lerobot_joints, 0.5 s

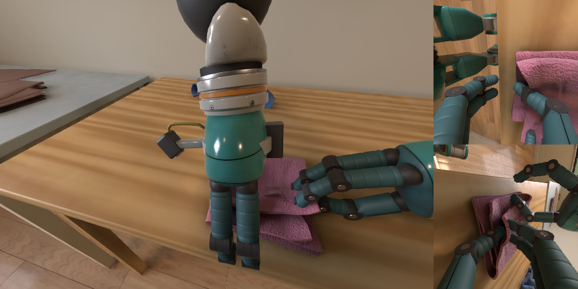R joints 63 72 -83 123 114 -19 -61, 334 -70 47, 2 81 -58, -1 58 81, 0, tips 0 -10 147, 12 7 148, -12 7 149. L joints 109 37 -113 116 -70 40 82, 274 9 31, -31 -20 -93, 95 -4 -31, 23, tips 0 21 146, 12 -19 147, -12 -19 147. Torso joints 469. Base. Head 14 39. Camera 190 21 230, 75 19 -63, 25 -97 0
{"right_j1.pos": 62.6, "right_j2.pos": 72.1, "right_j3.pos": -82.8, "right_j4.pos": 122.8, "right_j5.pos": 114.5, "right_j6.pos": -19.0, "right_j7.pos": -61.1, "right_grip.pos": 0, "right_thumb_x.pos": 0.0, "right_thumb_y.pos": -9.9, "right_thumb_z.pos": 147.1, "right_index_x.pos": 11.5, "right_index_y.pos": 7.0, "right_index_z.pos": 147.6, "right_middle_x.pos": -11.5, "right_middle_y.pos": 7.3, "right_middle_z.pos": 148.5, "left_j1.pos": 109.0, "left_j2.pos": 37.1, "left_j3.pos": -113.2, "left_j4.pos": 115.9, "left_j5.pos": -70.3, "left_j6.pos": 39.5, "left_j7.pos": 81.9, "left_grip.pos": 18, "left_thumb_x.pos": 0.0, "left_thumb_y.pos": 20.6, "left_thumb_z.pos": 145.6, "left_index_x.pos": 11.5, "left_index_y.pos": -19.5, "left_index_z.pos": 146.5, "left_middle_x.pos": -11.5, "left_middle_y.pos": -19.4, "left_middle_z.pos": 146.5, "t1.pos": 469.3, "forward.pos": 0.0, "left.pos": 0.0, "turn_left.pos": 0.0, "pan.pos": 14.3, "tilt.pos": 39.0}

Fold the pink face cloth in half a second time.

{"right_j1.pos": 63.5, "right_j2.pos": 74.0, "right_j3.pos": -86.0, "right_j4.pos": 126.9, "right_j5.pos": 110.2, "right_j6.pos": -16.0, "right_j7.pos": -57.6, "right_grip.pos": 0, "right_thumb_x.pos": 0.0, "right_thumb_y.pos": 3.4, "right_thumb_z.pos": 141.7, "right_index_x.pos": 11.5, "right_index_y.pos": -1.1, "right_index_z.pos": 144.1, "right_middle_x.pos": -11.5, "right_middle_y.pos": -4.6, "right_middle_z.pos": 143.8, "left_j1.pos": 108.8, "left_j2.pos": 37.1, "left_j3.pos": -113.2, "left_j4.pos": 115.7, "left_j5.pos": -70.2, "left_j6.pos": 39.6, "left_j7.pos": 81.8, "left_grip.pos": 21, "left_thumb_x.pos": 0.0, "left_thumb_y.pos": 24.1, "left_thumb_z.pos": 146.8, "left_index_x.pos": 11.5, "left_index_y.pos": -19.8, "left_index_z.pos": 147.0, "left_middle_x.pos": -11.5, "left_middle_y.pos": -19.9, "left_middle_z.pos": 147.0, "t1.pos": 468.8, "forward.pos": -0.1, "left.pos": 0.0, "turn_left.pos": 0.0, "pan.pos": 14.2, "tilt.pos": 39.0}
